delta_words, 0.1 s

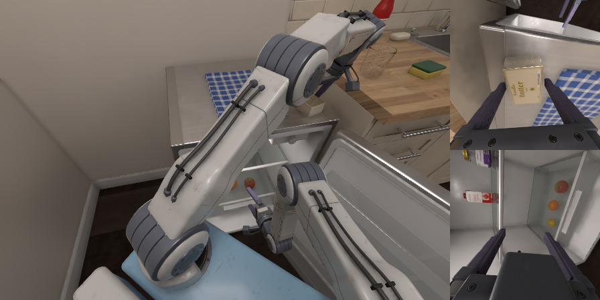R 108 778 425, -28 42 86, 13 91 -40, 80. L 278 382 581, -16 94 30, -89 0 -45, 80. Camera 1261, 0 74 67, 100 0 0

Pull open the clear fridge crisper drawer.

R right 0 L left 1 down 11 away 2 tipaway 0
